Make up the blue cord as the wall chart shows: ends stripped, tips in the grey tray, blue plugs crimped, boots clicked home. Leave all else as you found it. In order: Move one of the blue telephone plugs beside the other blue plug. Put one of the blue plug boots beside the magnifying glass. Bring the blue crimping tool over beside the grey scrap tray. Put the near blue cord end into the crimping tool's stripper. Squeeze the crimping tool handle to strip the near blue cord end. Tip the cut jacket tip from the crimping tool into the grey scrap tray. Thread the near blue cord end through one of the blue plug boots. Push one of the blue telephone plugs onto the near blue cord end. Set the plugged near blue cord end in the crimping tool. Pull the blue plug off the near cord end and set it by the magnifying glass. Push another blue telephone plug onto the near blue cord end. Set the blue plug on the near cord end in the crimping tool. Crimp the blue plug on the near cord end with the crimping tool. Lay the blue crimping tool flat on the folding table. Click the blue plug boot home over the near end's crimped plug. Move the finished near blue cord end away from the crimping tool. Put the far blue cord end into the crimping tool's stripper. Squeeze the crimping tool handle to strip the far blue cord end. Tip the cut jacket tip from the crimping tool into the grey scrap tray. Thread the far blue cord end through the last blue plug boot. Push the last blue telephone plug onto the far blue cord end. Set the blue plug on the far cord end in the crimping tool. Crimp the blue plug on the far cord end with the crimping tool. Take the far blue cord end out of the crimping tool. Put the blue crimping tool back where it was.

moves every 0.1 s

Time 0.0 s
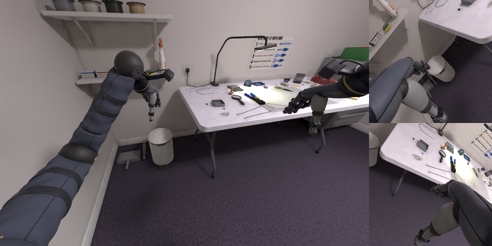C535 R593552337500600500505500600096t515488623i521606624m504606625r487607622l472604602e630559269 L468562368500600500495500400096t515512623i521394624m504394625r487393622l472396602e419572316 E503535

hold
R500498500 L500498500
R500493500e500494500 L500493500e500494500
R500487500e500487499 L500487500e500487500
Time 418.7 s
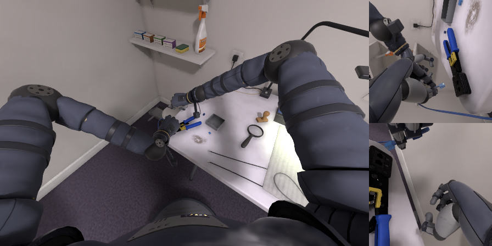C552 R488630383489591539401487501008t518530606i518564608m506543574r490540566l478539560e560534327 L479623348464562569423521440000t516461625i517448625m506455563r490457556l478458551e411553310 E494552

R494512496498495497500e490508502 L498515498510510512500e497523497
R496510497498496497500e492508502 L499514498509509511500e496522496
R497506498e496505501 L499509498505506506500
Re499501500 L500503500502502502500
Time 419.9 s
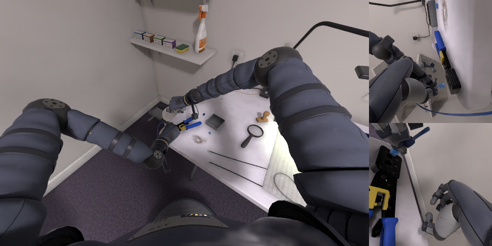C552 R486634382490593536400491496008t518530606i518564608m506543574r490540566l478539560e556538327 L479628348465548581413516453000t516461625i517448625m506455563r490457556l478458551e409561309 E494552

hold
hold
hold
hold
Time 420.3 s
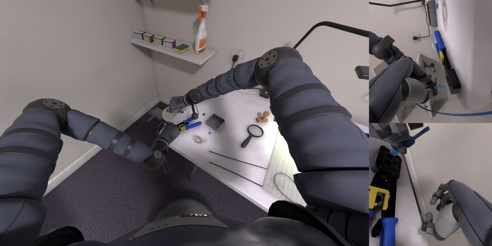C552 R486634382490593536400491496008t518530606i518564608m506543574r490540566l478539560e556538327 L479628348465548581413516453000t516461625i517448625m506455563r490457556l478458551e409561309 E494552

hold
hold
hold
hold
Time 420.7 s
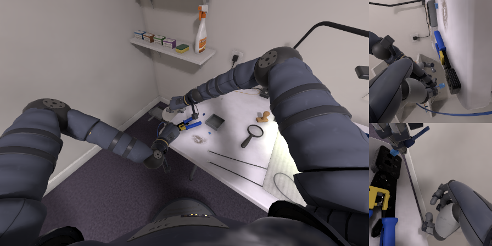C552 R486634382490593536400491496008t518530606i518564608m506543574r490540566l478539560e556538327 L479628348465548581413516453000t516461625i517448625m506455563r490457556l478458551e409561309 E494552

hold
hold
hold
hold
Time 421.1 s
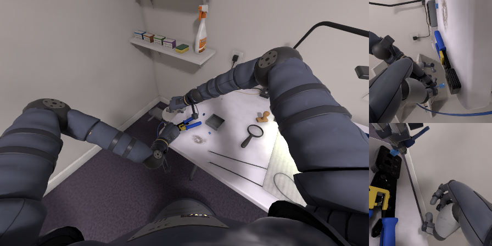C552 R486634382490593536400491496008t518530606i518564608m506543574r490540566l478539560e556538327 L479628348465548581413516453000t516461625i517448625m506455563r490457556l478458551e409561309 E494552

hold
hold
hold
hold
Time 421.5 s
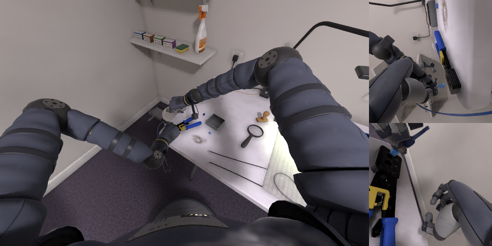C552 R486634382490593536400491496008t518530606i518564608m506543574r490540566l478539560e556538327 L479628348465548581413516453000t516461625i517448625m506455563r490457556l478458551e409561309 E494552

hold
hold
Lt501490496i501509497
hold
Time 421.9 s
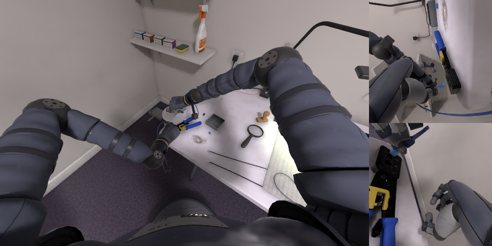C552 R486634382490593536400491496008t518530606i518564608m506543574r490540566l478539560e556538327 L479628348465548581413516453000t516460625i517448626m506455563r490457556l478458551e409561309 E494552

hold
hold
hold
hold
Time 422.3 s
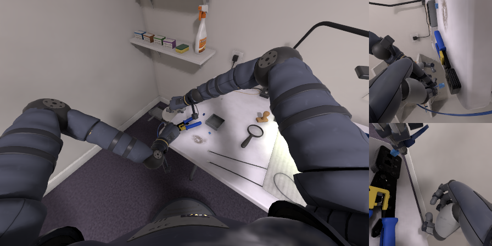C552 R486634382490593536400491496008t518530606i518564608m506543574r490540566l478539560e556538327 L479628348465548581413516453000t515460624i516448626m506455563r490457556l478458551e409561309 E494552

hold
hold
hold
hold
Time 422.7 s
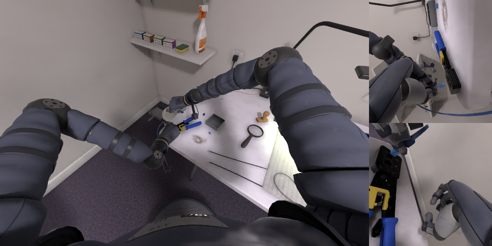C552 R486634382490593536400491496008t518530606i518564608m506543574r490540566l478539560e556538327 L479628348465548581413516453000t515460624i516448626m506455563r490457556l478458551e409561309 E494552

hold
hold
hold
hold
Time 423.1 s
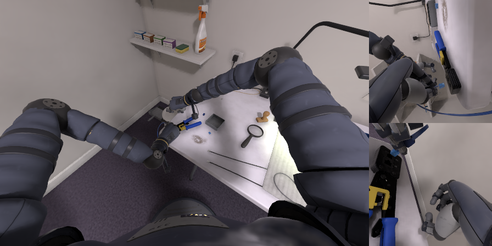C552 R486634382490593536400491496008t518530606i518564608m506543574r490540566l478539560e556538327 L479628348465548581413516453000t515460624i516448626m506455563r490457556l478458551e409561309 E494552

hold
hold
hold
hold
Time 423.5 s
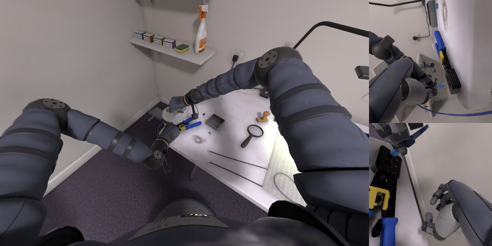C552 R486634382490593536400491496008t518530606i518564608m506543574r490540566l478539560e556538327 L479628348465548581413516453000t515460624i516448626m506455563r490457556l478458551e409561309 E494552

hold
hold
hold
hold
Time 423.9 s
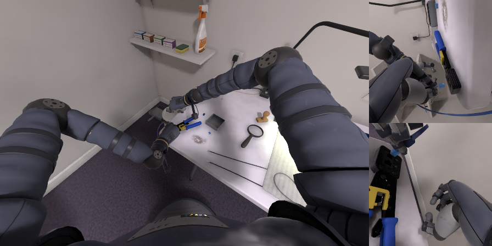C552 R486634382490593536400491496008t518530606i518564608m506543574r490540566l478539560e556538327 L479628348465548581413516453000t515460624i516448626m506455563r490457556l478458551e409561309 E494552

hold
hold
hold
hold
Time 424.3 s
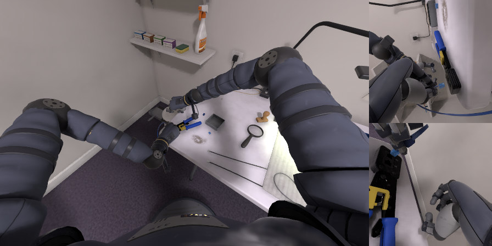C552 R486634382490593536400491496008t518530606i518564608m506543574r490540566l478539560e556538327 L479628348465548581413516453000t515460624i516448626m506455563r490457556l478458551e409561309 E494552

Lt501492497i502511496
hold
hold
hold
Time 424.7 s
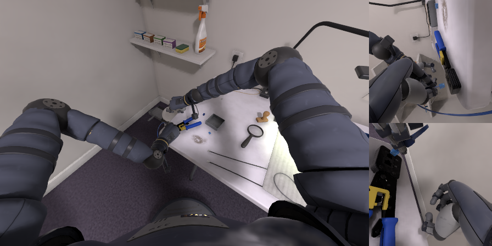C552 R486634382490593536400491496008t518530606i518564608m506543574r490540566l478539560e556538327 L479628348465548581413516453000t515461624i517448626m506455563r490457556l478458551e409561309 E494552

L500503500500500504500e500506499
L500506501501500508500e500513498
L500507500501500506500e499514497
L500505500e496511496
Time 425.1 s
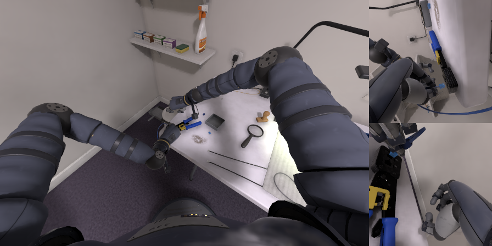C552 R486634382490593536400491496008t518530606i518564608m506543574r490540566l478539560e556537327 L479630348461544581412509453000t515461624i517448626m506455563r490457556l478458551e409565308 E494552

L500503500e495511495
Le495510495
hold
L500500500
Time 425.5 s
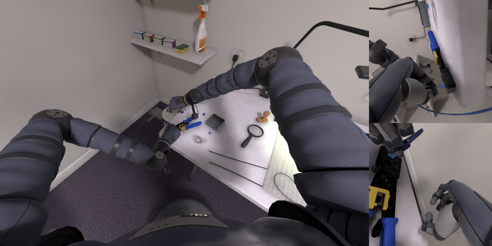C552 R486634382490593536400491496008t518530606i518564608m506543574r490540566l478539560e557537327 L479631348461544581412509453000t515461624i517448626m506455563r490457556l478458551e407568306 E494552

hold
hold
hold
hold
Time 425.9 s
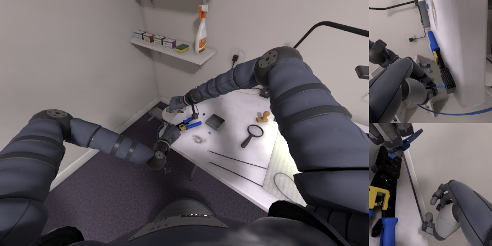C552 R486634382490593536400491496008t518530606i518564608m506543574r490540566l478539560e556537327 L479631348461544581412509453000t515461624i517448626m506455563r490457556l478458551e407568306 E494552

hold
hold
hold
hold
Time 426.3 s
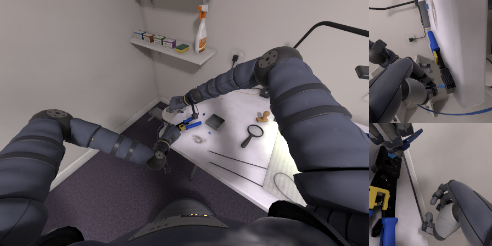C552 R486634382490593536400491496008t518530606i518564608m506543574r490540566l478539560e556537327 L479631348461544581412509453000t515461624i517448626m506455563r490457556l478458551e407568306 E494552

hold
hold
hold
hold
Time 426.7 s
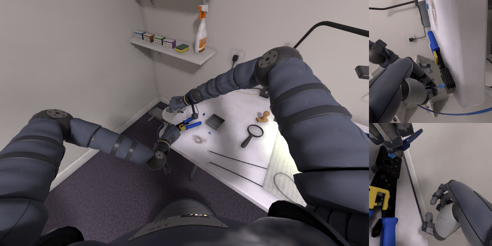C552 R486634382490593536400491496008t518530606i518564608m506543574r490540566l478539560e556537327 L479631348461544581412509453000t515461624i517448626m506455563r490457556l478458551e407568306 E494552

hold
hold
L500501500
L500502499
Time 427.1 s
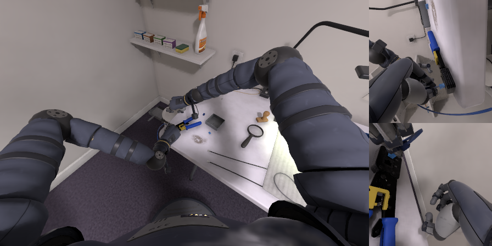C552 R486634382490593536400491496008t518530606i518564608m506543574r490540566l478539560e556537327 L479631348461544581412509453000t515461624i517448626m506455563r490457556l478458551e407569306 E494552

hold
hold
hold
hold
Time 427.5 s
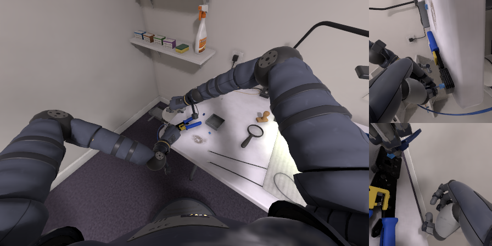C552 R486634382490593536400491496008t518530606i518564608m506543574r490540566l478539560e556537327 L479631348461544581412509453000t515461624i517448626m506455563r489457556l478458551e407569306 E494552

hold
hold
L499500501
hold
